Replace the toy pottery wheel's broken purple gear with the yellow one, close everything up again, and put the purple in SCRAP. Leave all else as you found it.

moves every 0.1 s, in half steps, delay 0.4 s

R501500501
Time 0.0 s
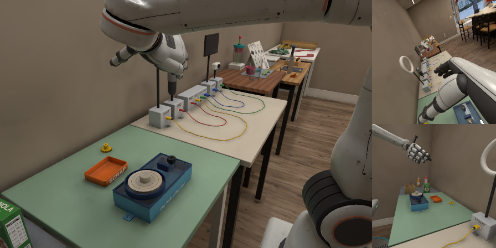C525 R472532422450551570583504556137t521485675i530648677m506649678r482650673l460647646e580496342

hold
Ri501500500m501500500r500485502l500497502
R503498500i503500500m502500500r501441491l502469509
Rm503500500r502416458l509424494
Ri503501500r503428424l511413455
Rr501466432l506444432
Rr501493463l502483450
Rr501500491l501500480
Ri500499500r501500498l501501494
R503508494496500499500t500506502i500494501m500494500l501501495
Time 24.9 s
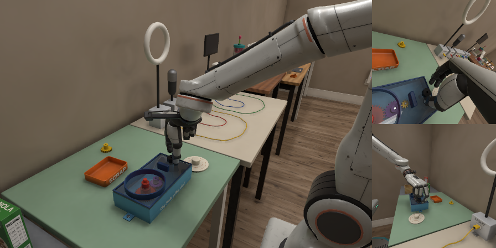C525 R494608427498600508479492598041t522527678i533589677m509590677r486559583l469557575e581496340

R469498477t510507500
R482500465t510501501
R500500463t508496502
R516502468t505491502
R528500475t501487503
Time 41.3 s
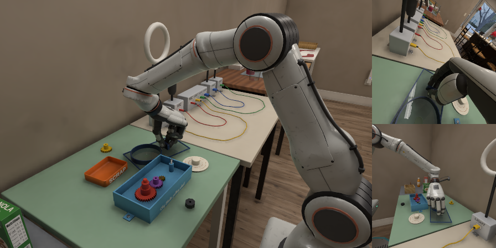C525 R483620463493599508576500565006t522552676i534579678m509579678r486560579l469560572e539513374

hold
R501498499
hold
hold
hold
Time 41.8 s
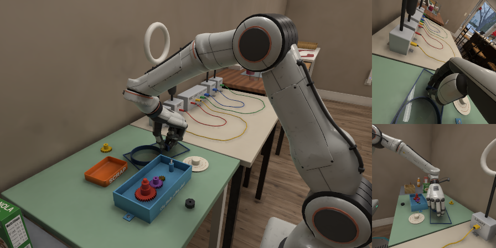C525 R483622463493599508576500565006t522552676i534579678m509579678r486560579l469560572e538513374

Rt502521493i498490497m499489495
Rt500506498i499497499m500497499
R503500500t500499500i500501500m500501500
Rt500499500i500501500m500501500
Rt500499500i500502500m500502500
Rt500498500i500502500m500502500
Rt500495500i500506500m500507500r500499502l500499502
Rt500495500i500506500r500499505l500498505
Rt500497500r500498505l501496506
Rt500498500r500498509l501498507
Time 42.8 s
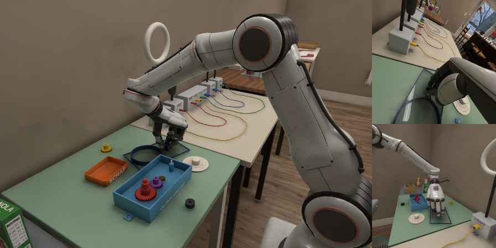C525 R484622463493599508576500565011t522549676i534581678m510581678r486560579l469560572e538513374

Rl500500505
Rr500500505l500500504
R500494500t500500501r500500503
R501482499m499500500r500500503l501500502
R501472496t500501500l501500502
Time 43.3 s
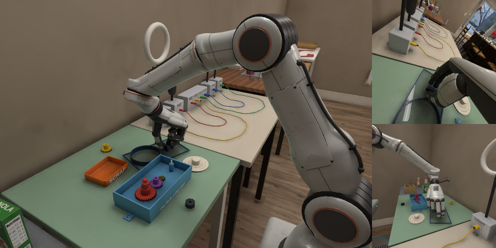C525 R484622463493599508576500565022t522545676i534588678m510588678r486558586l469556578e538513374

R502462487500496500500r500500502
R500460472500488500500l501499501
R502462442500472500500
R502466414499458499500
R501470401500450500500
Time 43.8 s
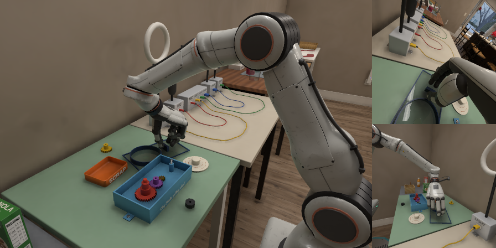C525 R483619462493599508576500565022t522545677i534588678m509588678r486557593l469556583e539512373

R499478402500446500500
R501486407497444500500
R501488407496442499500
R501492407497444500500
R501496404497444500500
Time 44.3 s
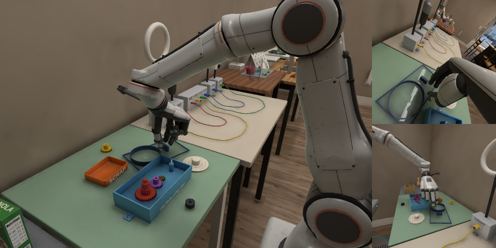C525 R483609445491599506553499585021t522545676i534588678m509588678r486557594l470555584e553502359

R501500404497450500500
R499504411497460500500
R501506435497474500500
R500508458497484500500
R500504480
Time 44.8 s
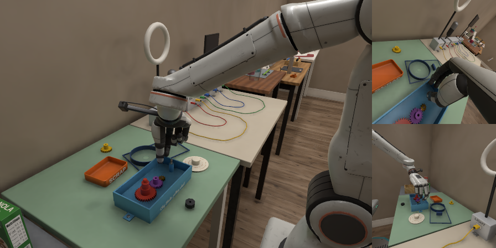C525 R483607418491600501502499600022t522545676i534588678m509588678r486557594l470555584e575496344

hold
hold
hold
hold
hold
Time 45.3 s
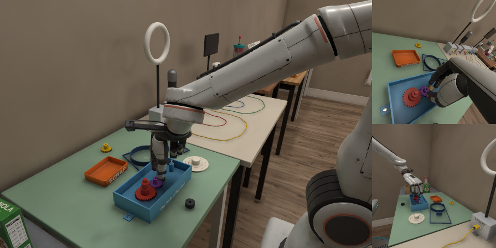C525 R483608402491600499479499598022t522545676i534588678m509588678r486557594l470555584e585496340

R499500501
hold
hold
hold
R493506499
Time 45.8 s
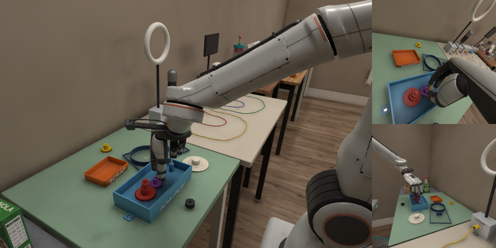C525 R483608402491600498480500598022t522545676i534588678m509588678r486557594l470555584e585496340

R486512497
R486518497
R493520499
R499522499
R501518499
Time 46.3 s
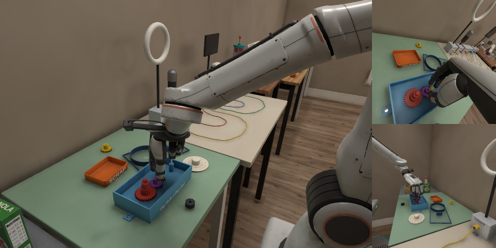C525 R481609402491600498480500598022t522545676i534588678m509588678r486557594l470555584e584496340

hold
hold
hold
R501500501t500504500i500495500m500494500
hold
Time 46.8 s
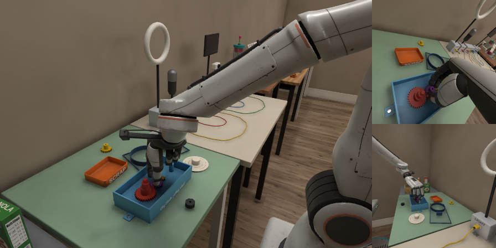C525 R480615402492600498480500598022t522545676i534588678m509588678r486557594l470555584e579496342

Rt500504500i500495500m500494500
Rt500504500i500495500m500495500
Rt500502499i500499499m500498499
Rt500509497i499496498m500495497r500500497l500501498
Rt501515495i499495498m500493496r500500496l501500496
Rt501516495i499494498m500492496r500500496l501501496
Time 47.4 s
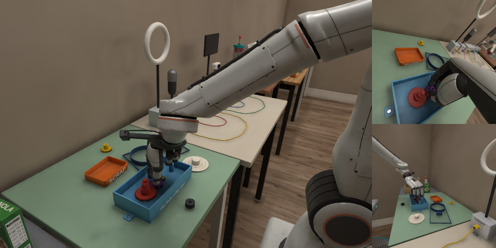C525 R480615402491600498480500598013t522549677i534583678m509583678r486557594l470555584e579496342

Rt500512496i499496499m500493497r500500496l501501496
Rt500511497r499500496l501501496
Rr499500496
Rr500501496l500500497
Rr500501496l500500497
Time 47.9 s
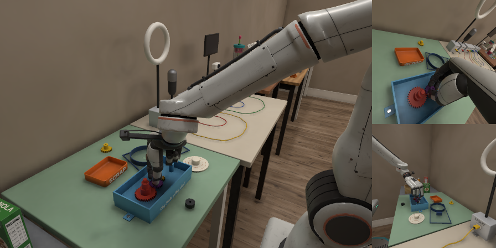C525 R480615402491600498480500598008t522551676i533579677m509581678r486557590l470556581e579496342

R500492500
R500480500r499501497l500501497
R501468501
R501464501r500502498
R493466516r500502498l500502499
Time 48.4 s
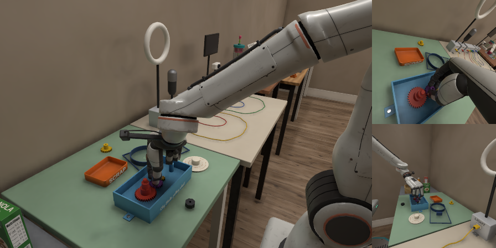C525 R480615402491600498480500598008t522551676i533579677m509581678r486557584l470557576e579496342

R478472541
R466478568r499502499
R457490585
R454500593t500513496i499495499m499492497
R455504592t500515495i499495498m499491496r500501499
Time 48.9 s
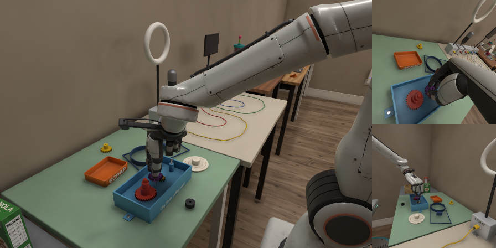C525 R479607403491600499480500598008t522551676i533579677m509581678r486559581l469558573e582496341

R454506593t500517494i499493497
R454510593m500490495
R453512592503500503500i499493498m500489496
R454514590m499489495
R454514590
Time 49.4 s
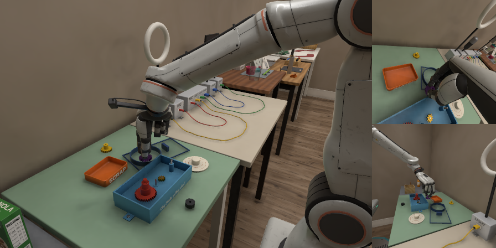C525 R468605425492600497479501598008t522552676i533579677m509581678r485561580l469560572e566497349

R454516590
R454518590
R455522589
R463522576
R471524559
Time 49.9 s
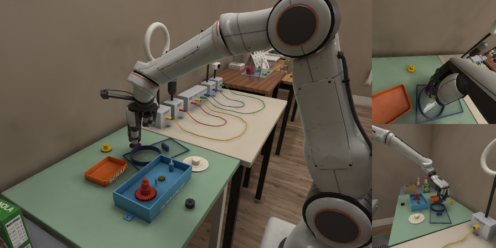C525 R455609450492600497479501598006t522553676i533578677m508582678r486561579l469560572e548505364

R483524537
R493524513
R499518499
R500506497501500501500t499513496i499496498
R501498499t499510497i499497499m501491496
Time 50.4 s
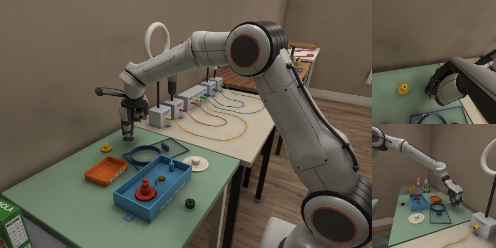C525 R444615472492600497479501598006t522553675i533577677m508582678r486561579l469560572e535517379

hold
R501498499
hold
hold
hold
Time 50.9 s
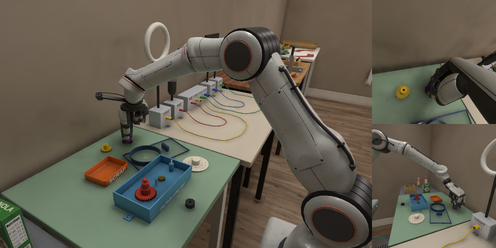C525 R443619474491600498479500598006t522552676i533578677m508581678r486561579l469560572e533519381

hold
R501500499
R501504499
R501508499
R501510499
R503510497
R501498499t499513496m499491496
Rt500515495i499496498m499490496
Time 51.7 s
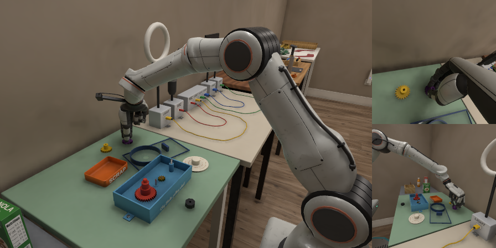C525 R443620474491600498479500598007t522552676i533578677m509582678r486561579l469560572e533520381

hold
hold
hold
hold
Rt499513496i499497499m499491496
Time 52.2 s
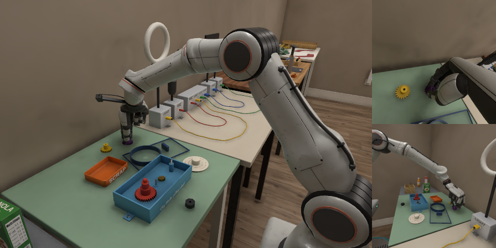C525 R442620474491600498479500598007t522551676i533577677m509581678r486561579l469560572e533520381

Rt500506498i500498499m500495498
Rt500499500i500501500m501500500
Rm500501500
Rt500499500i500502500m500502500
Rt500498500i500502500m500502500
Rt500497500i500504500m500503500
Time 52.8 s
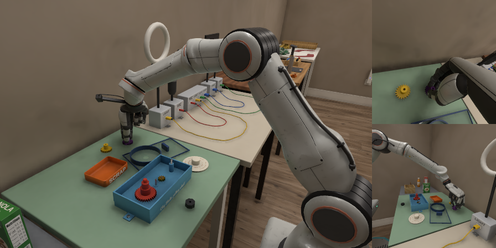C525 R442620474491600498479500598007t522551676i533577676m509581678r486561579l469560572e533520381

Rt499495500i500507501m500506500r500500504l500500503
R501498499i500507501m500505500r500499506l501497507
Rm500503500r500498506l502495507
Ri500503501r500497509l501497507
Rl500500504
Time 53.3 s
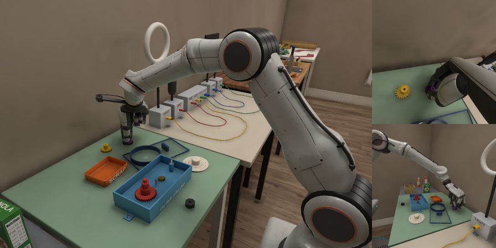C525 R442621474491600498479500598015t522547676i533581677m509585678r486561579l469560572e533520381

Rr500498505l500501504
R501490499r500500503l501500502
R501480499r500499502
R500470497l501499501
R499466496
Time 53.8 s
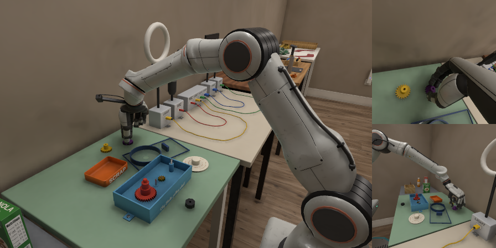C525 R442621474491600498479500598024t521544676i533588678m509589678r486558591l469556582e533520381

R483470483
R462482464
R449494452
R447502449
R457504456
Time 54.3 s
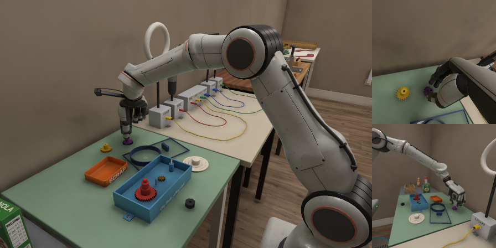C525 R442614473491600498480500598024t521544676i533589678m509589678r486557594l470555584e534518380

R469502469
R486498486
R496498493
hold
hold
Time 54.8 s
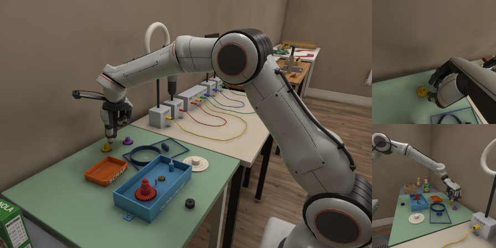C525 R429614462492600498480500598024t521544676i533588678m509589678r486557594l470555584e529520376

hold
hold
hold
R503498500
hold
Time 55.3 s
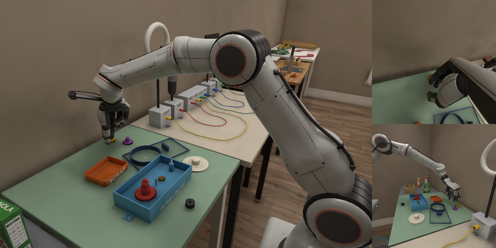C525 R428614460491600498479500598024t521544676i533588678m509589678r486557594l470555584e528521375

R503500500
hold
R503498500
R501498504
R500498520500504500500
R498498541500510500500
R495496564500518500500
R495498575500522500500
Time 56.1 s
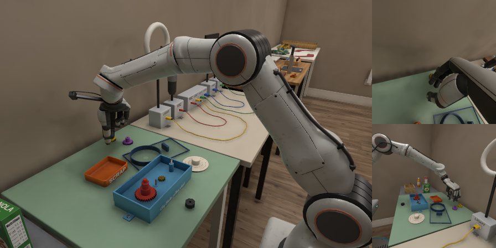C525 R428614460491600498479500598024t521544676i533588678m509589678r486557594l470555584e528520376

R497500565501518501500
R498498544503512500500
R500496520
hold
hold
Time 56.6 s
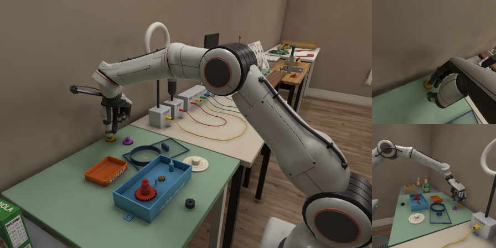C525 R427614474491600498492501600024t521544676i533588678m509589678r486557594l470555584e523530383

hold
hold
hold
R497502497
R496506496
